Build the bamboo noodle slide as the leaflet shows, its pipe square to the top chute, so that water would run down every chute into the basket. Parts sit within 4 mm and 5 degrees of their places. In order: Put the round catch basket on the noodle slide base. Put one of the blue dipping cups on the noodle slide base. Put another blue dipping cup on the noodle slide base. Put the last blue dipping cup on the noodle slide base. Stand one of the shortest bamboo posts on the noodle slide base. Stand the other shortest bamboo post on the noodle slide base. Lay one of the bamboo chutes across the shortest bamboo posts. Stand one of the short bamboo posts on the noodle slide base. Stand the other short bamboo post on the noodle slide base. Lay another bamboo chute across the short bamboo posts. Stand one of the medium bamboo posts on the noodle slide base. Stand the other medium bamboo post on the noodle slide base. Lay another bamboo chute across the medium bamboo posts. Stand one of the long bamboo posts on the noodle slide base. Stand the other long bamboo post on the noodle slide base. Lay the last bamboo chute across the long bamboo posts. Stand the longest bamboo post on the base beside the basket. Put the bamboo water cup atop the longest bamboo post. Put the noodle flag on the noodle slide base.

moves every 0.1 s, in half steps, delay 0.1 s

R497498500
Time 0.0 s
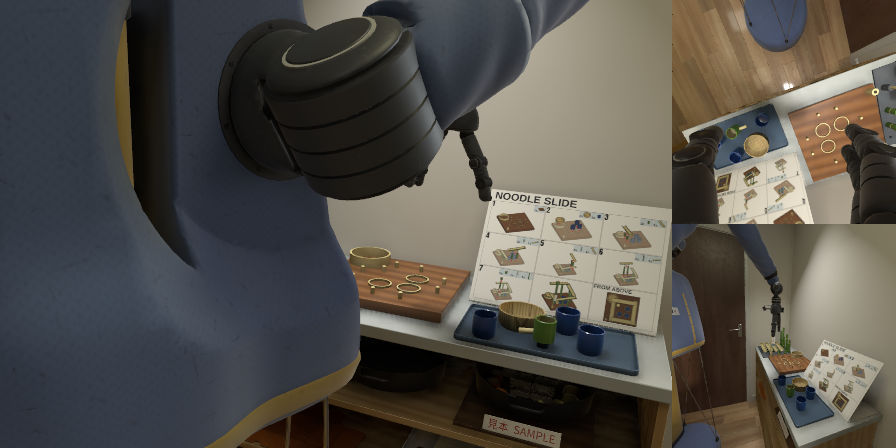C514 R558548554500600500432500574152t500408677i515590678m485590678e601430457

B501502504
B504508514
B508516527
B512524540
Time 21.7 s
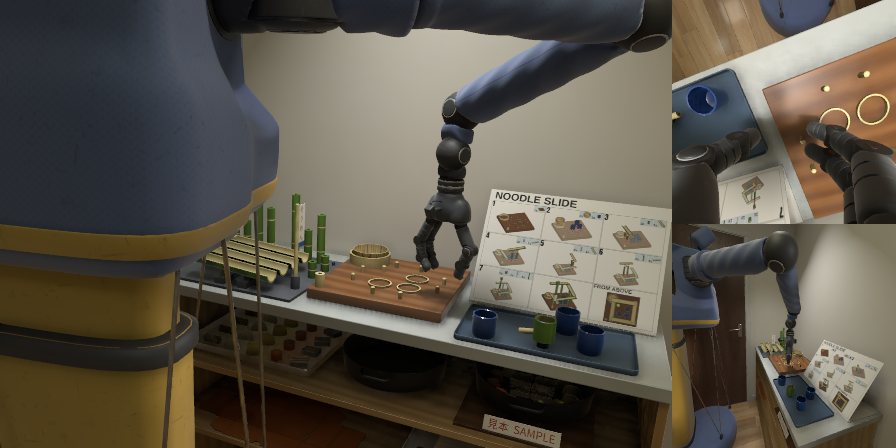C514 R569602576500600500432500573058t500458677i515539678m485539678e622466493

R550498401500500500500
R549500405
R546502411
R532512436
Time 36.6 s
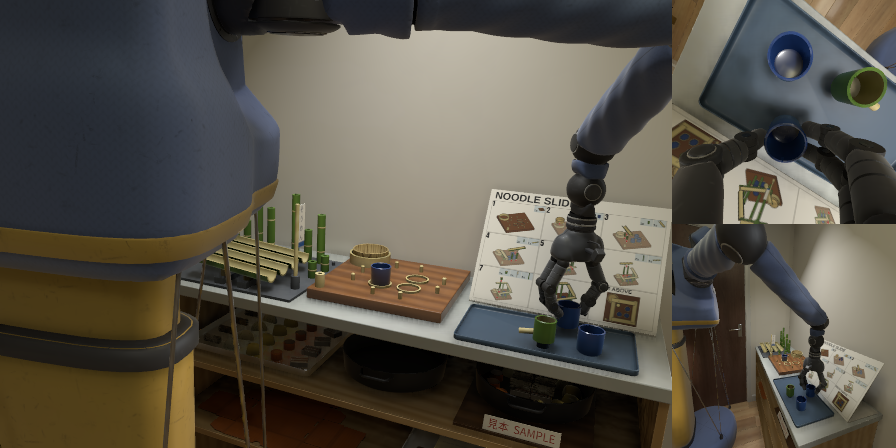C514 R632614558500600500401500488041t500468676i515532678m485531678e624469465

hold
hold
hold
R492480503500498500500
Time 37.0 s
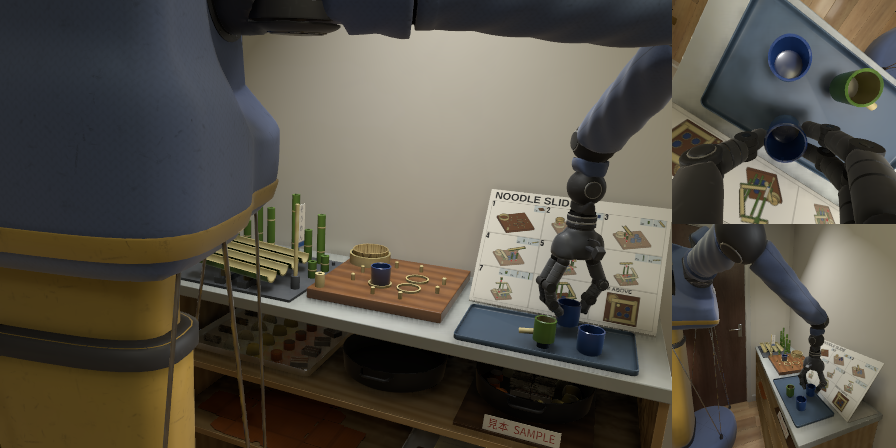C514 R632614558500600500401500488041t500468676i515532678m485531678e624469466

R482468507500496500500
R455466520500492500500
R427474534500488500500
R408480544499484499500e500492554
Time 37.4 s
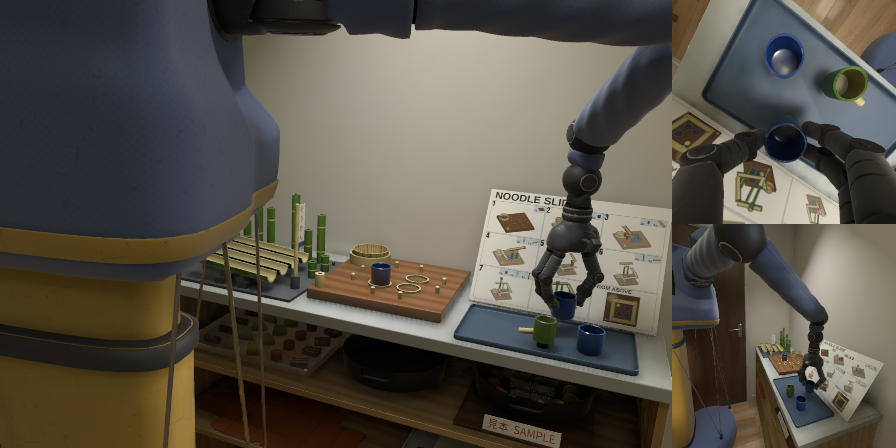C514 R626609561500600500401500484041t500468676i515532678m485531678e624468467

R400486547499482499500e499490564
R401488548500484500500
R403490544499484501500
R401488546499482501500
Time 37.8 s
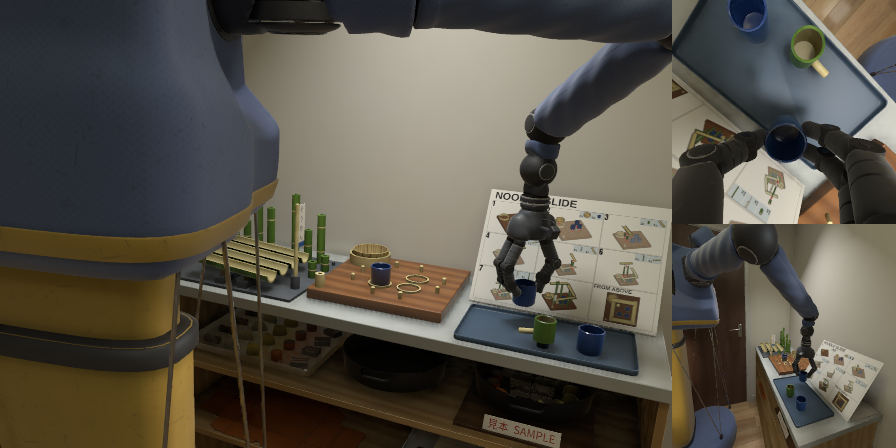C514 R605606572501600500404501472041t500468676i515532678m485531678e623467481

R401488546499482501500e490496578
R401488546500482500500e488496578
R400488547500482500500e486496576
R401490546499482501500e482500581
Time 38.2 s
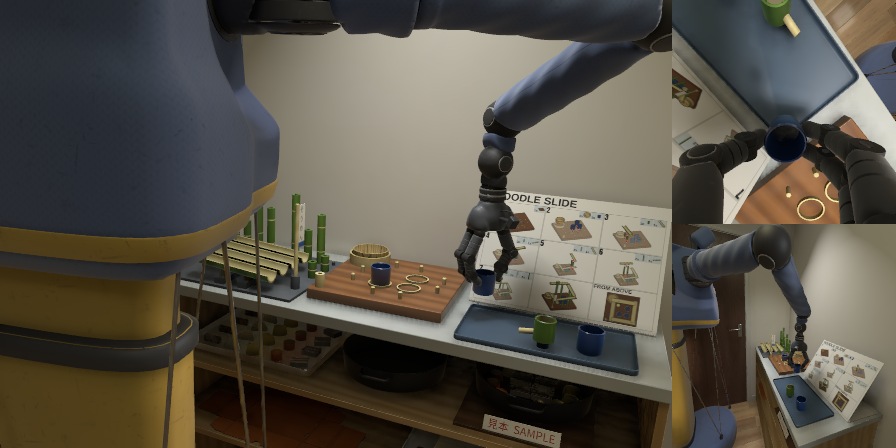C514 R584604582501600499409501459041t500468676i515532678m485531678e621466498

R400488547499484501500e479498584
R401488546500484500500e476496584
R403488547501482501500e471496586
R408488544501482501500e471500581
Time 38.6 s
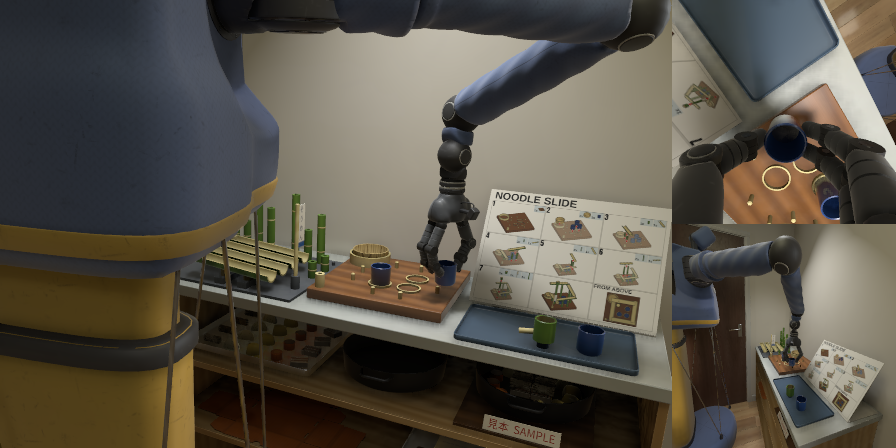C514 R563603592501600499414500448041t500468676i515532678m485531678e615464517

R415492540500486500500
R445506524500492500500
R472518511
R492518500501498501500
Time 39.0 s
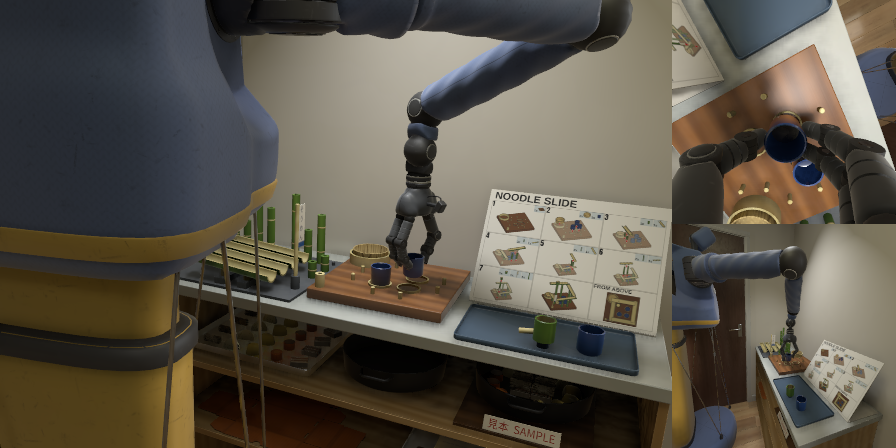C514 R549604599501600499419500441041t500468676i515532678m485531678e610466529

R497512497
R500506497
R499504499
hold
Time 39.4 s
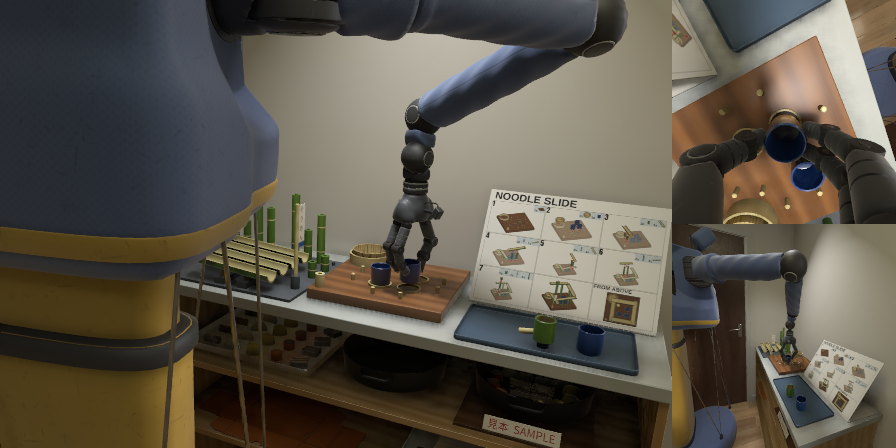C514 R549607600501600499420500440041t500468676i515532678m485531678e610467529

hold
hold
hold
hold
R497504497
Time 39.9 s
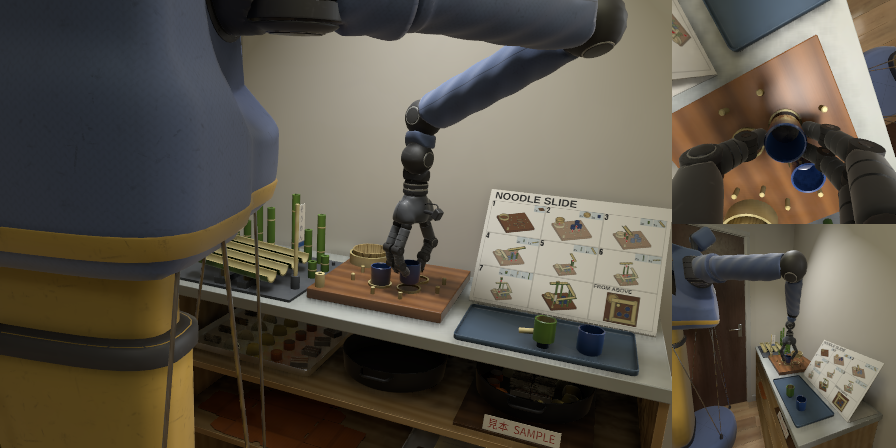C514 R549607600501600499420500440041t500468676i515532678m485531678e610468529

R497510497
R499510499
R497506500
R496506499
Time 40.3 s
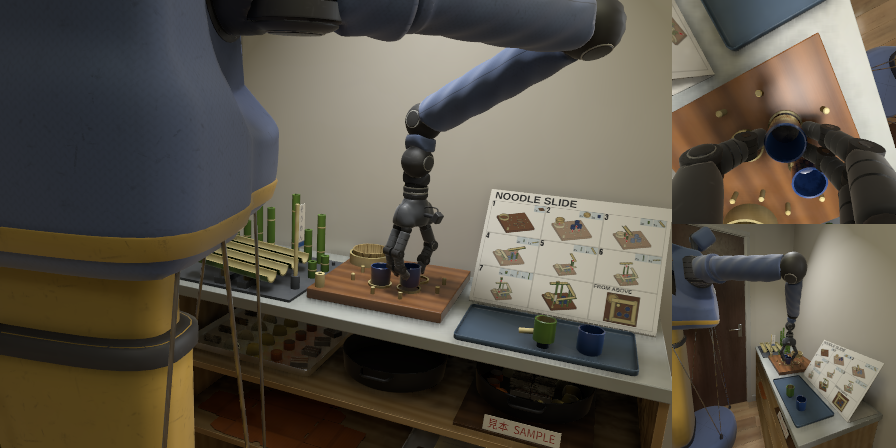C514 R549609600501600499420500440041t500468676i515532678m485531678e610469530

R496506499
R497508497
R499508499
hold
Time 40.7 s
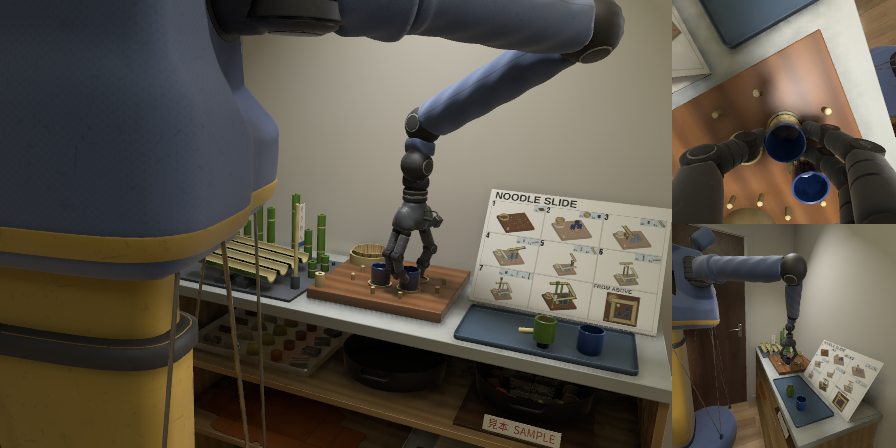C514 R548612599500600499420500440041t500468676i515532678m485531678e609470530

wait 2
Rt500510497i500491498m500492498
Rt500504499i500497499m500497499
Rt500499500i500501500m500501500
Rt500498500i500502500m500502500
Rt500497500i500503500m500503500
Rt500496500i500504500m500504500
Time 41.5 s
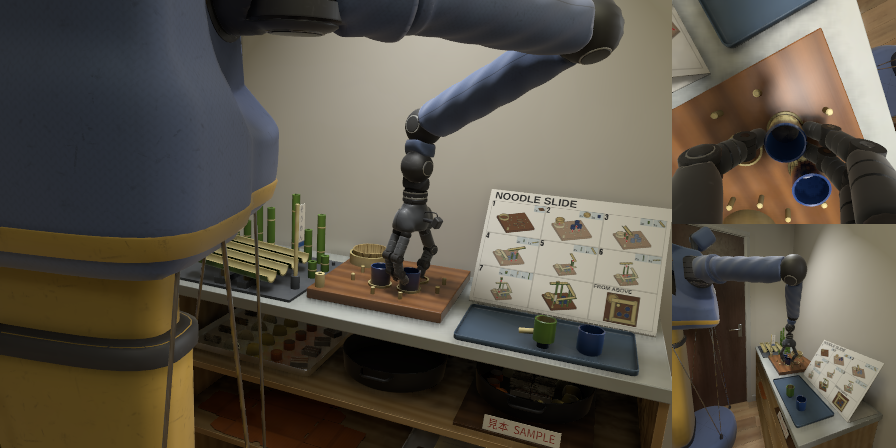C514 R549612600500600499420500440045t500466677i515534678m485533678e609470530

Rt500493500i500507500m500507500
Rt500495500i500505500m500505500
hold
hold
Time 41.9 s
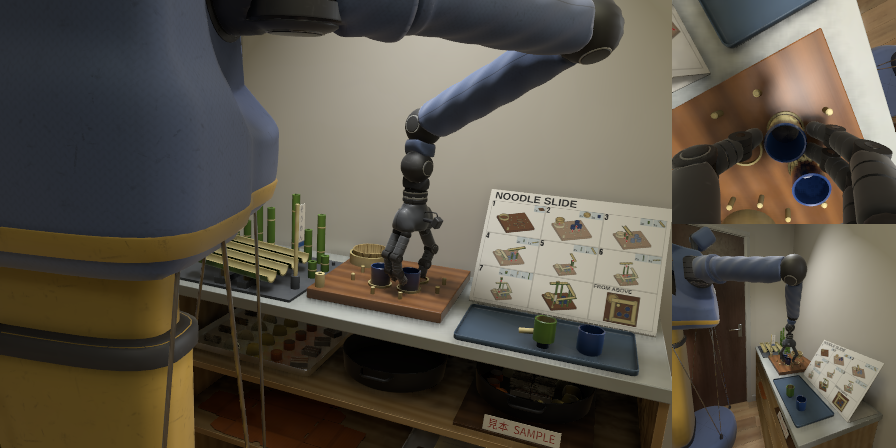C514 R549612600500600499420500440057t500459677i515540678m485539678e609470530

R497494497
R497480497
R499462499
R506440491e513470476
R520426480499502501500t500498500i500501500m500501500e522462457
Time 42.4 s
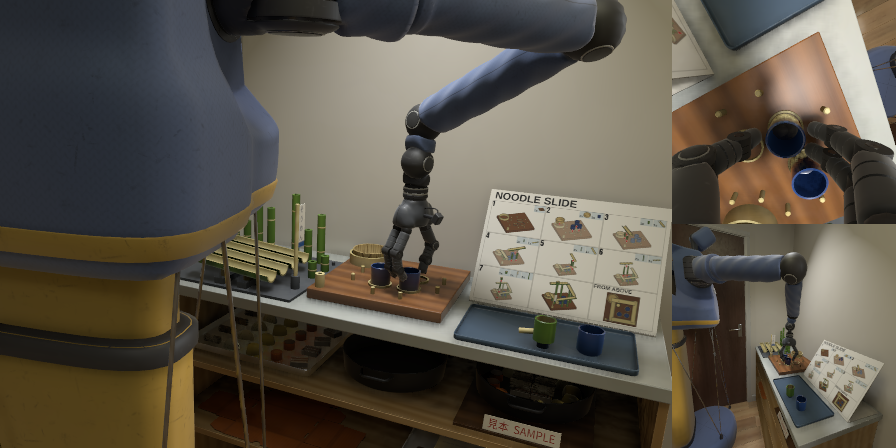C514 R549607599500600500420500440058t500459677i515540678m485539678e611467527

R547440462499504501500e529470431
R569470442500506500500t500499500e536490407
R585490432500506500500m500501500e536498395
R586500433500506500500
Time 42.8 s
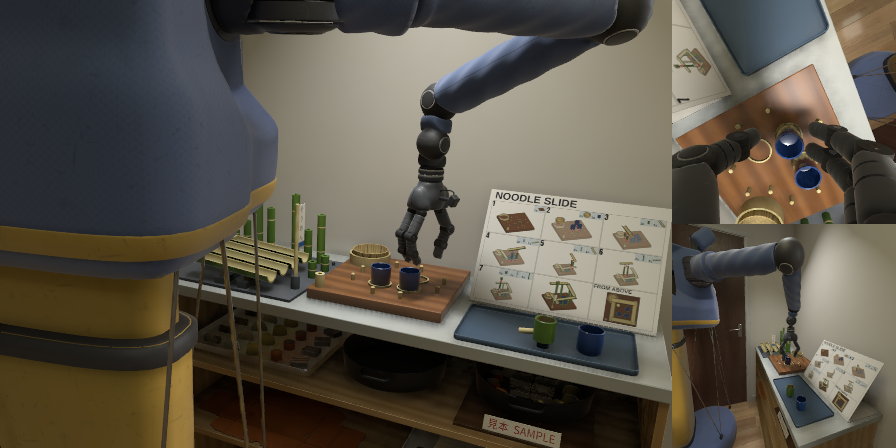C514 R560597590500600500418500443060t500458677i515540678m485540678e618462509

R586506433499506499500
R583506433499506499500
R582504435500506500500
R583504433500506500500
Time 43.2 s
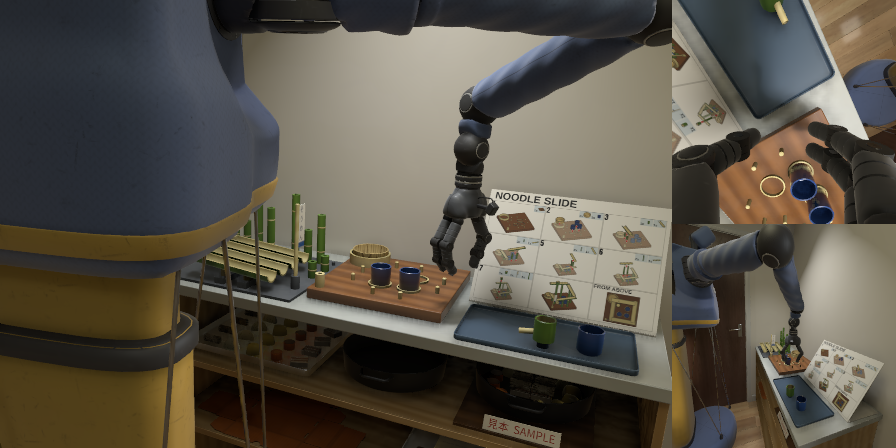C514 R579598576500600499416499446060t500458677i515540678m485541678e623464487

R585504432501506499500
R583502433500506497500
R585504432499506499500
R585504435500506500500
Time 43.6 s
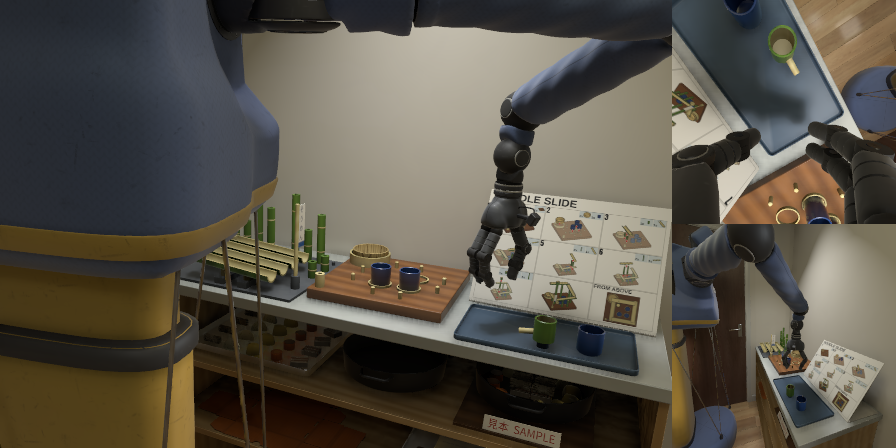C514 R598600562500600500413500450060t500458677i515540678m485541678e624466466

R583504433501506499500
R585504432500506497500
R583504433499506499500
R582504435500506500500
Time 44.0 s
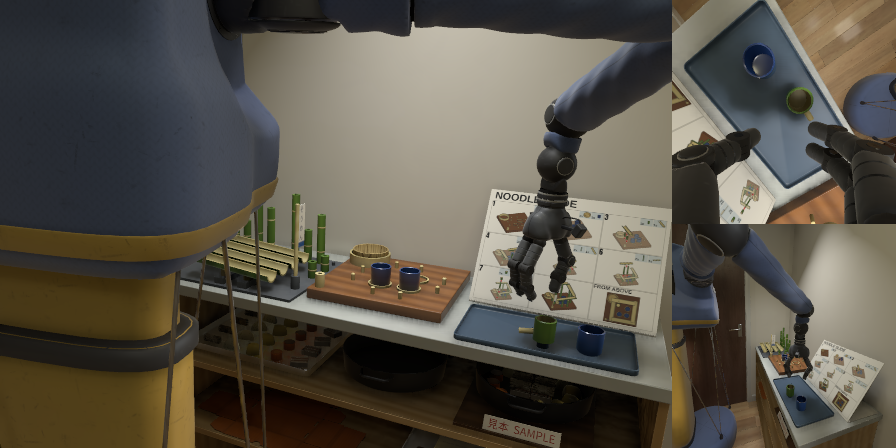C514 R617601548500600500411500454060t500458677i515540678m485541678e622468448

R579504437501506499500
R572506442500506497500e490508453
R547514462e494508480
R520522483e499504501
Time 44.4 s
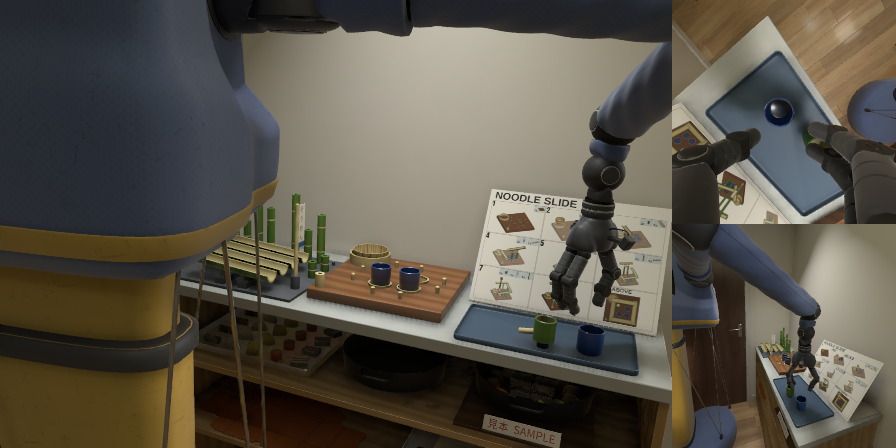C514 R633603535500600500409500458060t500458677i515540678m485541678e621469438

R506520494e501500513
R499512499e501502510
R496504499
R497502497
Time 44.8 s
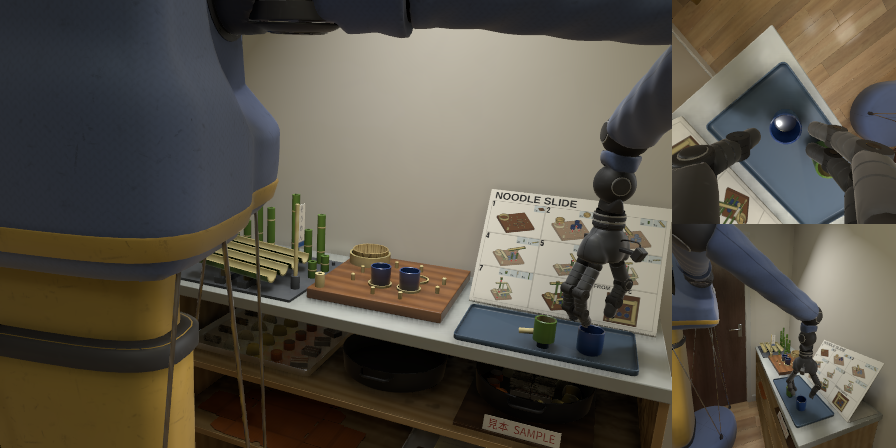C514 R635608534500600500409500458060t500458677i515540678m485541678e621469439

R497500497
hold
hold
R496508499
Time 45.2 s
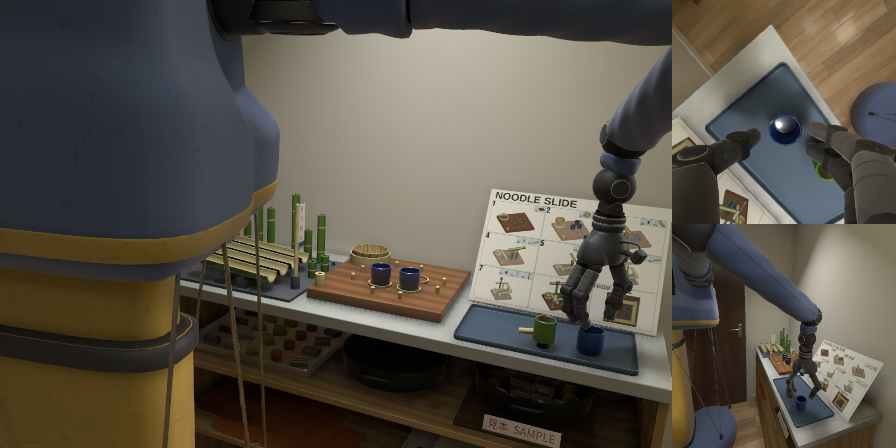C514 R635608534500600500409500458060t500458677i515540678m485541678e621469439

R497522497
R499534499
R499536499
R499530499
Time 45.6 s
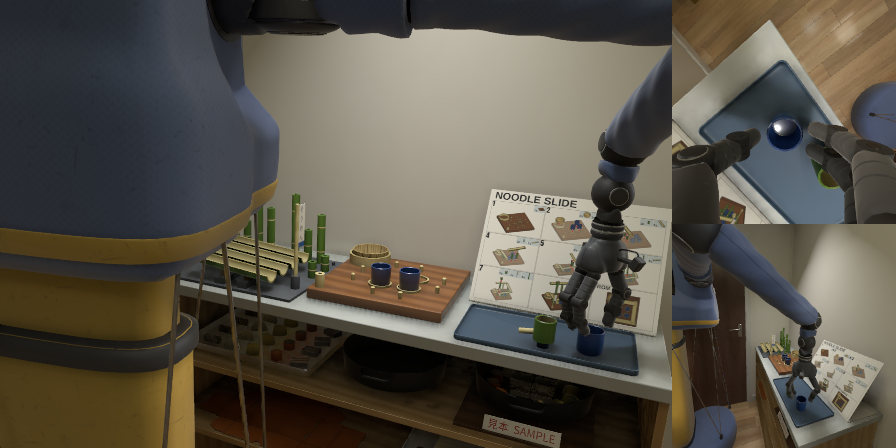C514 R635614534500600500409500458060t500458677i515540678m485541678e622470443

R497518497
R497506497
hold
hold
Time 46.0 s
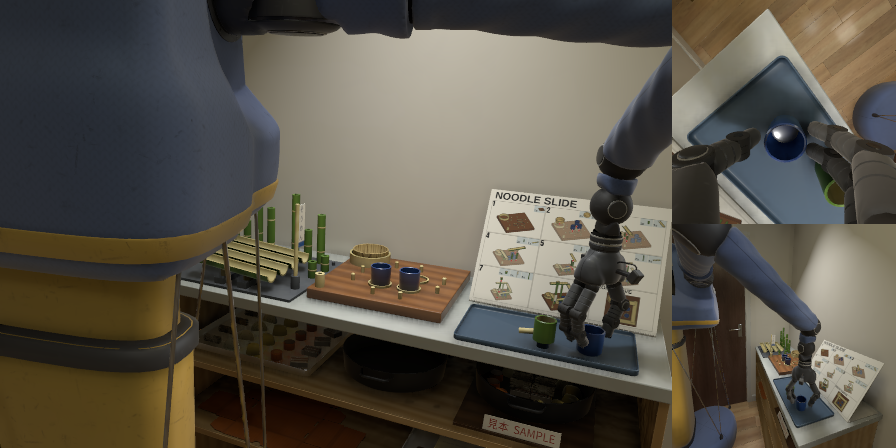C514 R635618534500600500409500458060t500458677i515540678m485541678e622470444

R497496500t500504500i500496500m500496500
Rt500505500i500495500m500495500
Rt500505500i500495500
Rt500505500i500495500m500495500
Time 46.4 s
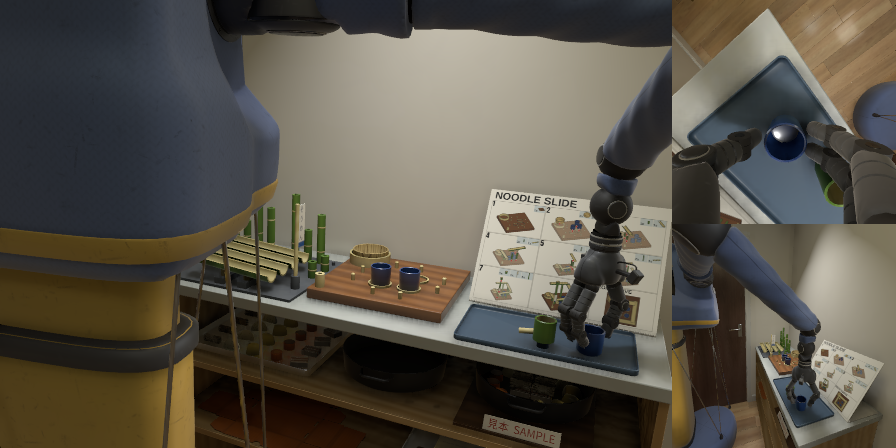C514 R635618534500600500409500458053t500461677i515537678m485537678e622470444

Rt500505500i500495500m500495500
Rt500505500i500495500m500495500
Rt500501500i500495500m500495500
Rt500503499i500498499m500498499
Rt500509498i500495499m500495499
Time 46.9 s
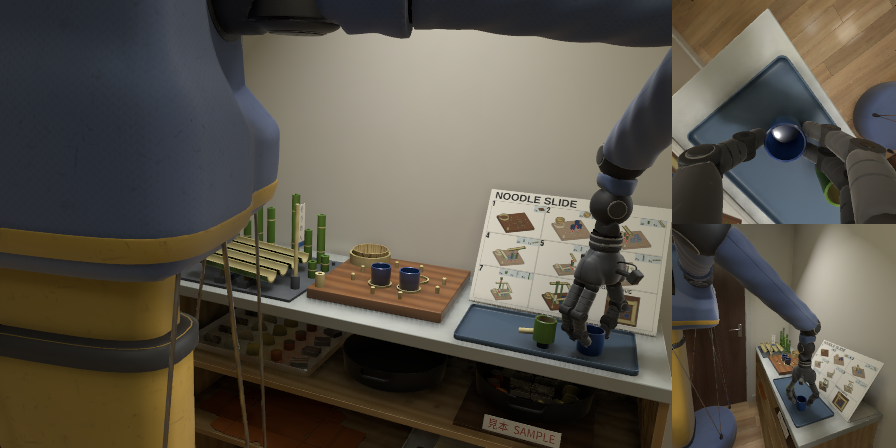C514 R635618534500600500409500458044t500465677i515532678m485532678e622470444

Rt500515496i500491498m500492498
Ri500490498m500491498
R499488499t500514496i500488497m500489497
R499478499
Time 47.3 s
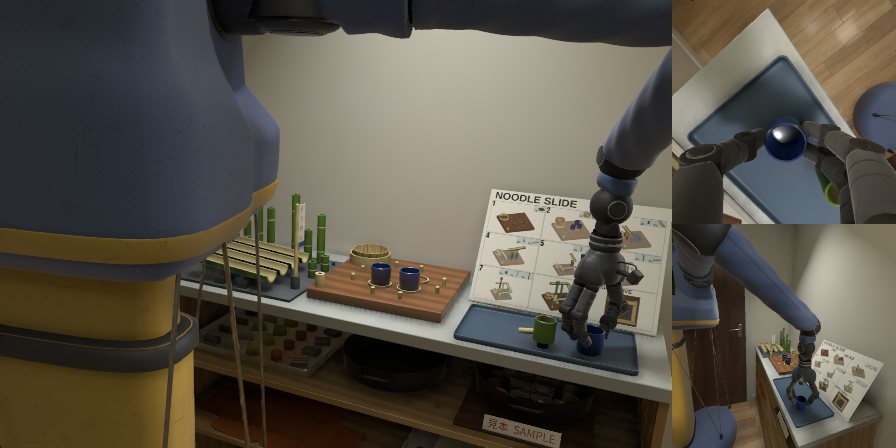C514 R635618534500600500409500458042t500468676i515532678m485532678e622470444

R496472499
R496474499
R497482500
hold
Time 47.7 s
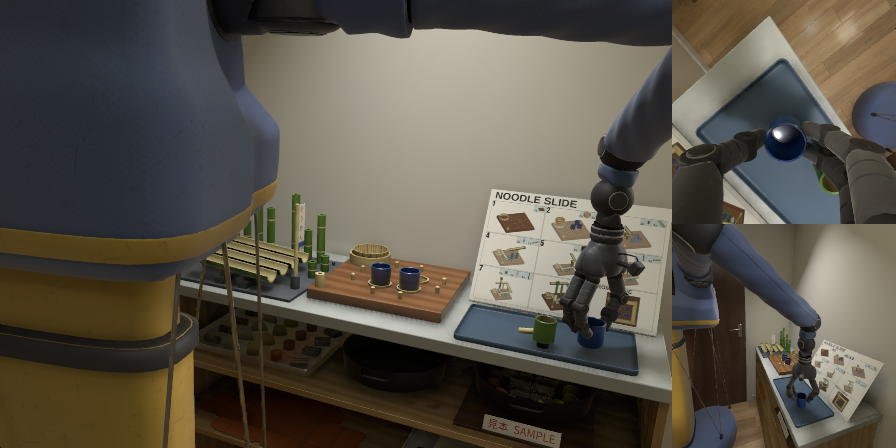C514 R635613534500600500409500458042t500467676i515532678m485532678e621469442

hold
hold
R497478497
R493458501500502500500
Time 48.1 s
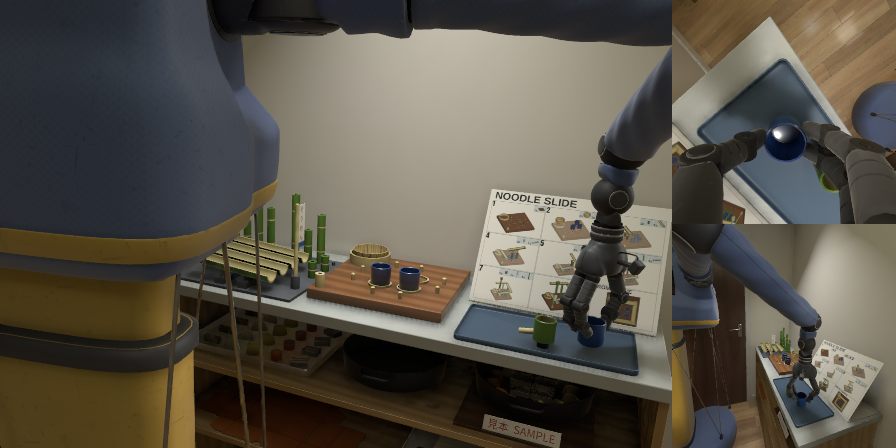C514 R635612534500600500409500458042t500467676i515532678m485532678e621469441

R480438517
R461430537500502500500
R442446558499504501500
R430470574497506500500
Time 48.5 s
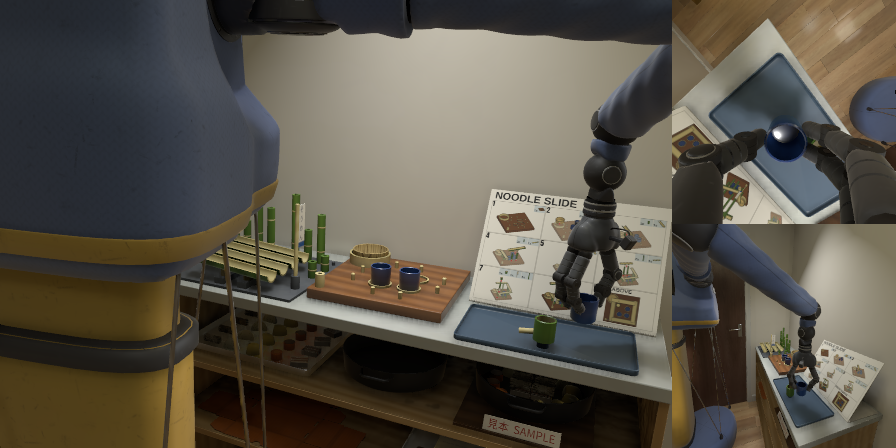C514 R628600541500600500408500460042t500467676i515532678m485532678e621468442

R423488581497506500500
R421496580500506500500e512494590
R423498578500506500500e507492592
R421498577500506500500e503494596
